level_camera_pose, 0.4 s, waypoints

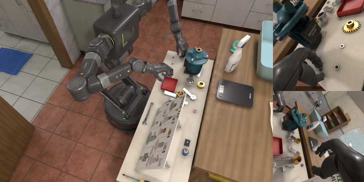R 129 912 718, 43 88 -18, 83 -31 47, 35, tips 15 22 124, 23 72 126, 6 72 125, -10 40 66, -21 39 59. L 296 1160 1141, 0 100 0, -57 0 82, 21, tips 15 -29 124, 24 -64 126, 6 -65 125, -10 -40 66, -22 -39 59. Base. Camera 1976, -3 82 57, 100 4 0
R532728430543588482583469547035t500500500i500500500m500500500r500500500l500500500 L574790535500600500443500582021t500500500i500500500m500500500r500500500l500500500 B500500500

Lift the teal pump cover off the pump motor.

R532728430543588482583469547036t500499500r499500500l500499500 L574765535502600498434503575049t500515500i500485500m500485500r500500499
